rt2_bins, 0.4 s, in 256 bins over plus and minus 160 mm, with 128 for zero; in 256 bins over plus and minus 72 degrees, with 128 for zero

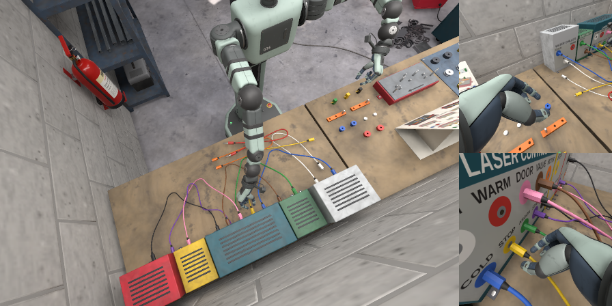R 673 -394 65, 59 17 -79, 0 -98 -21, 12, tips 13 22 104, 13 56 105, 6 37 62, -8 34 56. L 415 291 251, -5 -59 -81, -100 9 -1, 12, tips 12 -22 104, 13 -57 105, 6 -36 62, -8 -34 55. Base. Camera 775 -458 1092, -35 8 -93, 42 90 -8

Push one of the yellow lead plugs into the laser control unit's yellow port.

0 128 129 129 128 128 128 217 128 128 128 128 128 128 128 128 128 128 128 128 128 128 128 128 128 128 216 128 128 128 128 128 128 128 128 128 128 128 128 128 128 128
